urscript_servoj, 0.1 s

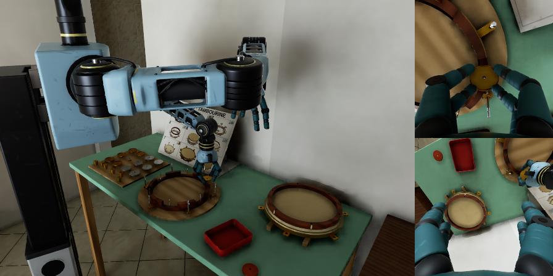R joints 92 31 -83 85 -89 98 144, 522 -127 364, 0 0 -100, 0 100 0, 112, tips 19 -66 131, 19 66 131, -19 66 131, -19 -66 131. L joints 61 20 -94 74 -114 69 49, 472 73 59, 0 -1 -100, 99 -17 0, 27, tips 19 22 131, 19 -22 131, -19 -20 131, -19 20 131. Torso joints 862. Base. Camera 8 -817 651, 43 82 -38, 89 -46 0
servoj([1.6052, 0.5423, -1.4471, 1.4848, -1.5551, 1.7145, 2.5169]) # right
rq_move(0) # right
set_thumb([0.019, -0.066, 0.131]) # right
set_index([0.019, 0.066, 0.131]) # right
set_middle([-0.019, 0.066, 0.131]) # right
set_ring([-0.019, -0.066, 0.131]) # right
servoj([1.0580, 0.3457, -1.6412, 1.2854, -1.9883, 1.2082, 0.8625]) # left
rq_move(194) # left
set_thumb([0.019, 0.022, 0.131]) # left
set_index([0.019, -0.022, 0.131]) # left
set_middle([-0.019, -0.020, 0.131]) # left
set_ring([-0.019, 0.020, 0.131]) # left
set_torso([0.862])
set_base([0.000, 0.000, 0.0000])

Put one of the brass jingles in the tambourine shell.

servoj([1.0460, 0.3357, -1.6463, 1.2623, -1.9946, 1.1910, 0.8557]) # left
rq_move(228) # left
set_thumb([0.018, 0.011, 0.128]) # left
set_index([0.021, -0.005, 0.125]) # left
set_middle([-0.017, -0.005, 0.126]) # left
set_ring([-0.017, 0.005, 0.126]) # left
set_base([0.000, 0.000, -0.0001])
